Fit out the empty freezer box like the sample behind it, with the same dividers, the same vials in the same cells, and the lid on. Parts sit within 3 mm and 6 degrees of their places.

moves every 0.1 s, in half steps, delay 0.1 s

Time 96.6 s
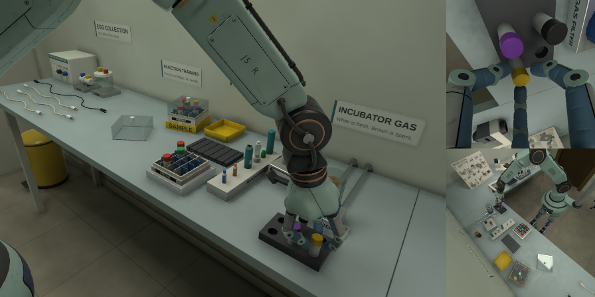C528 R548599353529596505594471516029t500478646i520511646m480511646e464482345

Rt500505500i496498500m504498500
hold
Ri496498500
Rt500505500i496498500m504498500
Rt500505500i496498500m504498500
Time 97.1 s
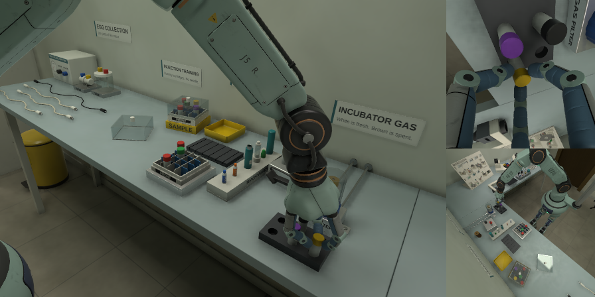C528 R548599353529596505594471515021t500482647i516509647m483509646e464482345

Rt500501500i499499500m501500500
Rt500503498i494496497m505497497
Rt500506496i490494494m509495494
R500498500t500508496i489493494m511494494
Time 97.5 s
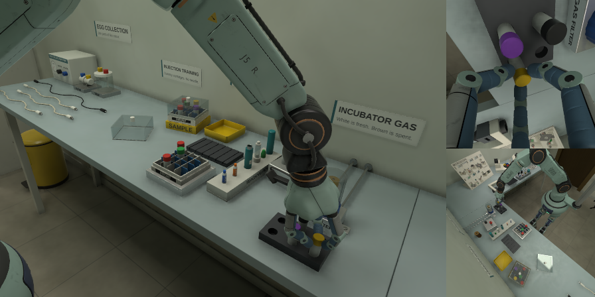C528 R548599353529596505594471515018t500483647i515509647m484509646e464482345

R500480500
R500460500i490494495
R500444500
R498432504500498500500
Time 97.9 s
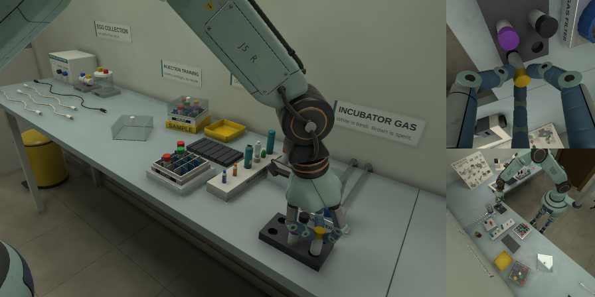C528 R548593353529596505594470515017t500484646i515508646m485508646e462480345

R483424519499494498500
R467422538499490498500
R448436558500486496500
R437452570501480495500
